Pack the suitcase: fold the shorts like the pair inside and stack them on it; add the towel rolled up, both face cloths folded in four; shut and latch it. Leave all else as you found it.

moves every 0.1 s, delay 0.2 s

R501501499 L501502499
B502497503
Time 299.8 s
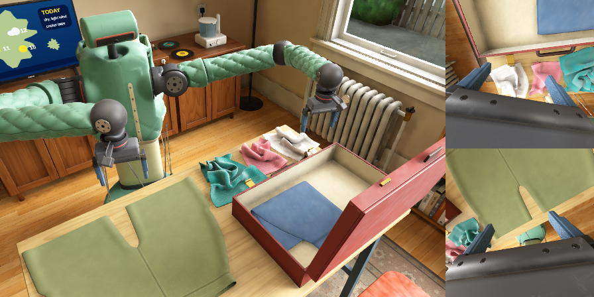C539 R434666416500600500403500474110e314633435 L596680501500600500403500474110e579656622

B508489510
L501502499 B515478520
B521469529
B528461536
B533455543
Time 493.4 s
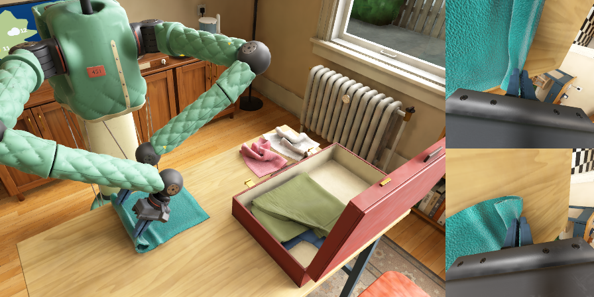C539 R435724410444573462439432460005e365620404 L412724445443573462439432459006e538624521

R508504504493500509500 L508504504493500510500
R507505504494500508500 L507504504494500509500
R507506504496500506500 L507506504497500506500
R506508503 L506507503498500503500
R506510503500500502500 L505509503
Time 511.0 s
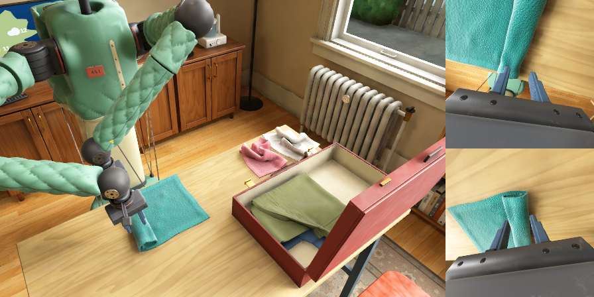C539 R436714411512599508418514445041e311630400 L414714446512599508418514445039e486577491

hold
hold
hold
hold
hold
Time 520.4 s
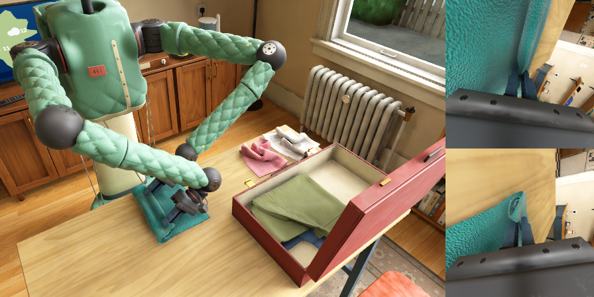C539 R456729424430554453455416470008e399625419 L433729459430554454455416470009e552628546

R500502499
hold
hold
R499499498500500500524 L499499498500500500523
R498497498 L498496498
R497495498 L497495498
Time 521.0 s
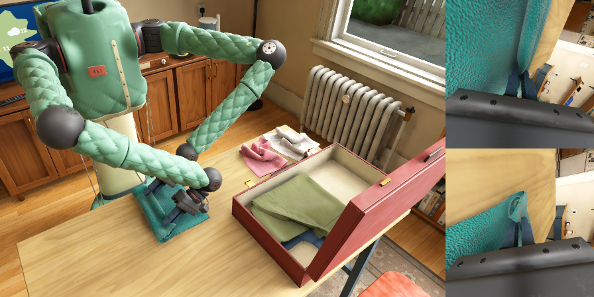C539 R456729425430554453455416470008e399624419 L433729459430554454455416470009e552628546

R497495497 L497496497
R498497497 L498497497
R498500497 L499498497
R500501499 L500500498
R502501500 L502501500
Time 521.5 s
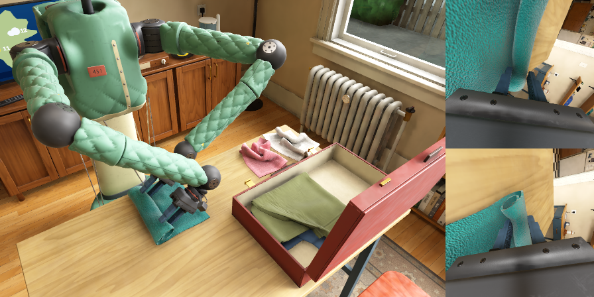C539 R455726424430554453455416470032e398622418 L432725458430554454455416470032e552627546

R506502503 L506502503
R509502505 L510502505500499500500
R512501507501501499500 L512501506
R513500508502501498500 L514500507501500498500
R512499507503500495500 L512498507503501495500
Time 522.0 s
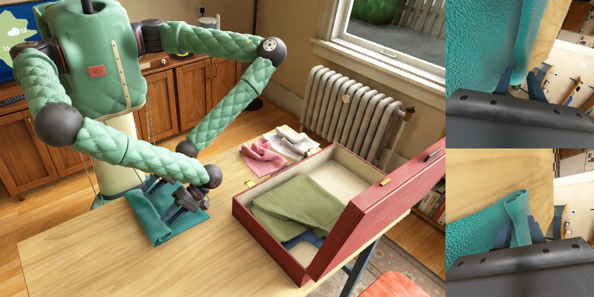C539 R458725426430554453455416470032e401623420 L435725460431554453455416470032e554625550

R510497506505500493500 L510497506505500493500
R507492504506500491500 L507492504507500491500
R505487502507500489500 L505488502508500489500
R500485499509500488500 L501484498509500488500
R497485497510500487500 L498484497509500487500e475447479
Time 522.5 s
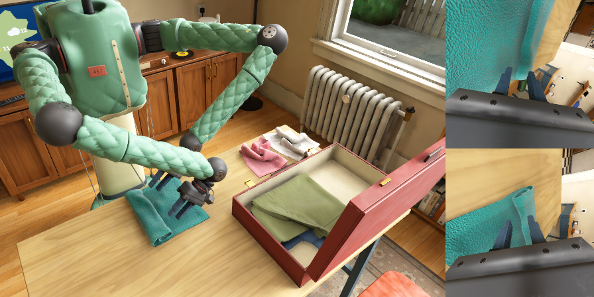C539 R463722430437566458445425464032e396620417 L440722464437565458445424464032e549605545

R494488494509500487500 L495488494509500486500e480464483
R493492494509500487503 L493492494510500487503e485480485
R493494493509500487500 L493493494510500487500e487488485
R493495493509500488500 L493494493509500487500e488492485
R492496493509500488500 L493495492508500487500e485493482
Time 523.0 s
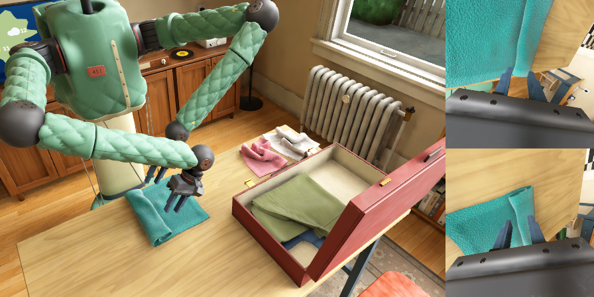C539 R461714428457585471429448453035e375616408 L437714462456585470430447453035e538588533

R491497493509500487500 L492496492509500487500e485495480
R491498494509500487500 L491497493509500488500e483498478
R492499494509500487500 L491499493509500488503e482498476
R493501493509500487503 L492500493509500487500e475492472
R492502493509500488500 L493502494508500487504e467485470
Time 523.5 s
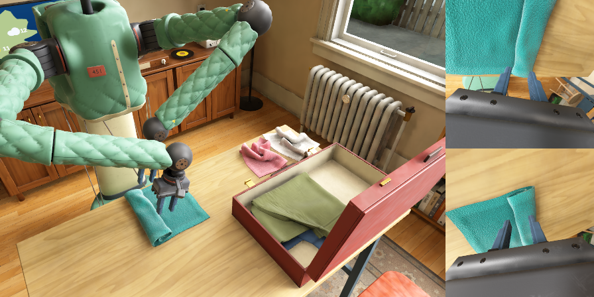C539 R456711425479597486420474446035e352618401 L433711459478596485420474446035e530588522

R492503493509501488500 L493502493508500487500e462482469
R492504494508501487500 L492503494509500488505e462484470
R493505494508500487500 L493504494509500488500
R494505494508500488500 L494505494508500488500
R497504497506500493500 L497504496505500492500
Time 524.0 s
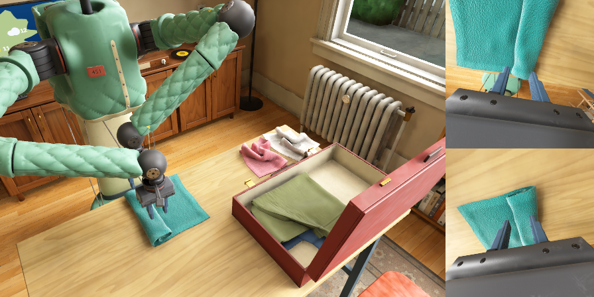C539 R451712421503600501417503445038e330626399 L428712456502600501417502444040e511583505

hold
R503502501500500500500 L503501501
hold
hold
hold
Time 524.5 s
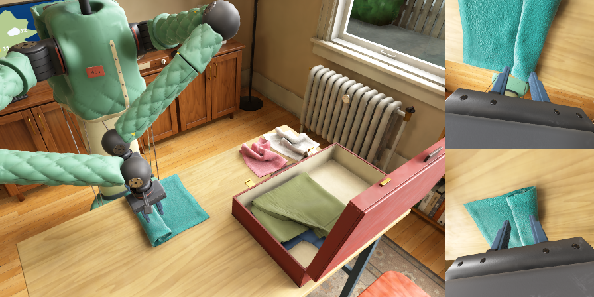C539 R450713421512599508418514445038e325628399 L427713455511599507418513445040e506582501

R499504498500500500503 L499504498501500500503
R498507497500500500507 L498507497501500500505
R497510496 L498510496
R496512496500499500503 L497512496500501500503
R496513496 L496513497
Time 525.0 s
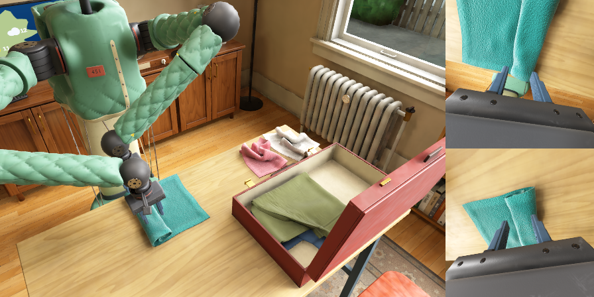C539 R448714420512599508417514445045e323630399 L426714454512599508418514445045e505584499

R496513495500500500503 L496513497500500500503
R497514496e493500500 L498513497e491502493
R498514498 L499514498e493502494
R499514499 L500514499e495503495
R500514499 L501514499e495503495
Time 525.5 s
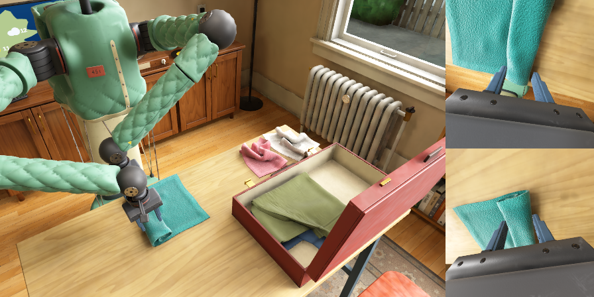C539 R446721418512599508418514445051e322632399 L424721453512599508418514445051e502588495

R501514500 L501514499e494503495
R502515500 L501514500500500500503
R502515499 L501514500
R501514499 L501514500
R501512500 L501512500
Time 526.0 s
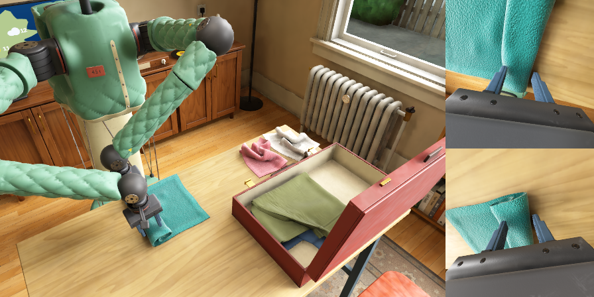C539 R446728418512599508418514445051e323636399 L423728453512599508418514445054e500593493

R501509500 L501509499
R501505500 L501505499
hold
hold
R503503501501500501489 L503503501500500501487
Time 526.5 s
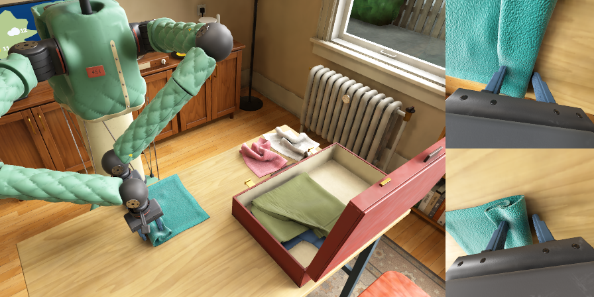C539 R446731418512599508418514445051e323637399 L423731453512599508418515445054e500595492

R505503502501500501477 L505503502500500501474
R507503503 L507502503
R507502503500500501490 L507502503499500501490
R506502503500500501490 L507502503499500501490
R506502503499500500490 L507502504500500500490
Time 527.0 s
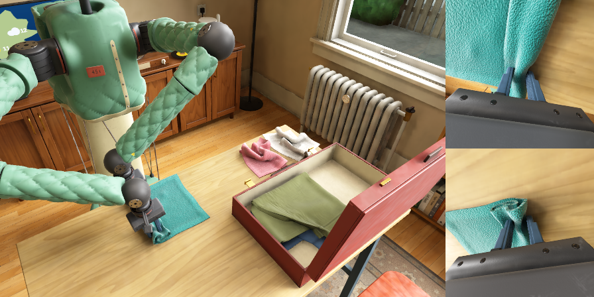C539 R448731419511599509418514445027e326638399 L425731454511599507418514445028e502595493

R506503503499500500490 L507502504501500500490e499492502
R506503503500500500491 L506502503501500500490
R504504502500500500494 L504502503500500500491
R503504501500500500495 L503503502500500500490
R503504501500500500495 L502503501500500501494
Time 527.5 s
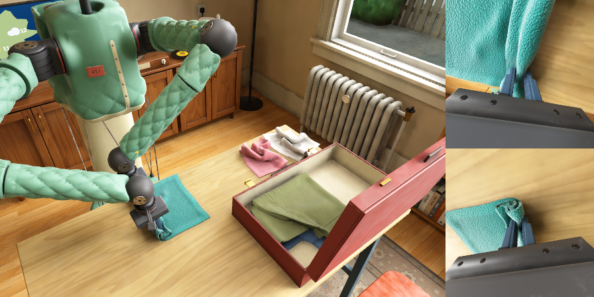C539 R450731420511599508418514445009e328638399 L428731455511599507418514445012e504593495

R502504500500500500495 L502503500500500501494
L501504500500500500495
L501504500501500500495
L501504500501500500495
hold
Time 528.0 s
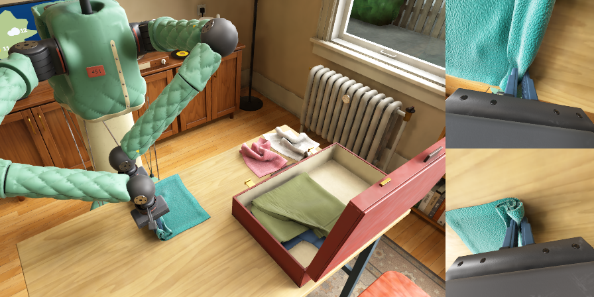C539 R450731421511599508418514445009e328638399 L428731455511599507418514445010e504593495

hold
hold
R500503499499499503500 L499503499498500503500
R498501498497499505500 L497502498496500506500
R498500497494500508500 L497501497495500509500
R497498496492500511500e518480500 L496499497493501512500
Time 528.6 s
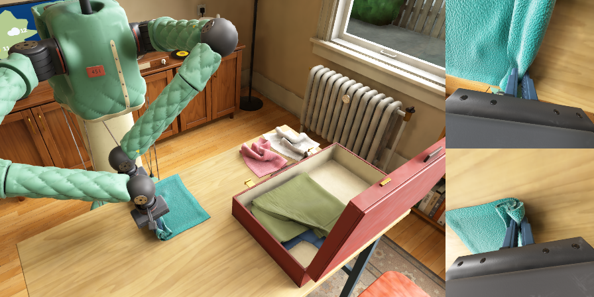C539 R450730421509599507418511444009e330636399 L428730455509599506418511445010e506594497

R498497497491500512500 L497498499492501513500
R500496499492500512500 L500498500492500512500
R502497501492500513500 L501498501492500512500e526504523
R503497501491500513500 L502497501492500513500
R504497502491499512500 L503497502492500513500e535519531
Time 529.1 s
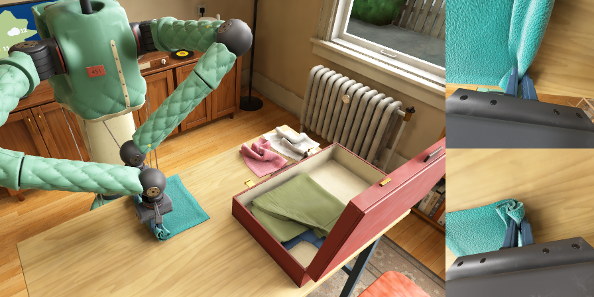C539 R448728420489599493418487445009e343629399 L426729454489599493417487445009e520597507

R505498502492499512500 L504497502492500513500e541531537
R506499502492500512500 L505499502492500512500e534529534
R506499503492500512500 L506499502492500512500e529521533
R506499503492500512500 L506499503492500512500e525518532
R507499503492500512500 L506499504492499512500e524518533
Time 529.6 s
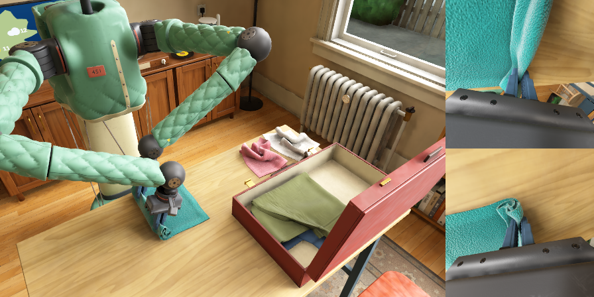C539 R450726421468592479424461448008e361624403 L428726456467592479423461449009e538610523

R507499504492500512500 L507499503492499512500
R508499504492500511500 L508499503492500512500
R508500504492500511500 L508500504492500512500
R508500504492500512500 L508500504492500512500
R508500504493499511500 L507500504493500511500
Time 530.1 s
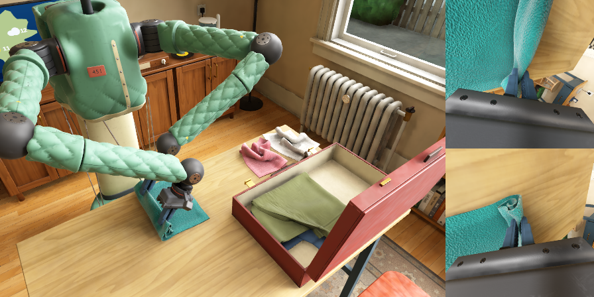C539 R454725424450579466434439456008e380622409 L432725458449579466434439456009e549621540

R507501504494499509500 L507501503494500509500
R506503503495500508500 L506503503495501508500e506498514
R506504503495500508500 L507504503495500508500e503488508
R507505503494500508500e527495516 L507504503495500508500e501487505
R508505504495500507500e528491518 L507505504495500508500e502492506
